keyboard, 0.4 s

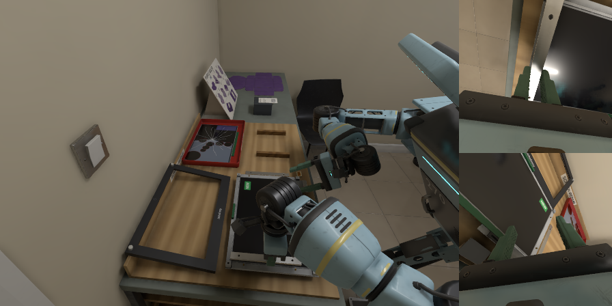R 220 533 597, -85 50 16, -42 -83 37, 69. L 95 563 341, 0 100 -1, 10 1 99, 18. Base. Camera 656, -1 57 82, 100 2 0

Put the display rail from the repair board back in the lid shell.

R> a16 w42 k9 e9 l10 x8 L> d12 f3 w17 x9
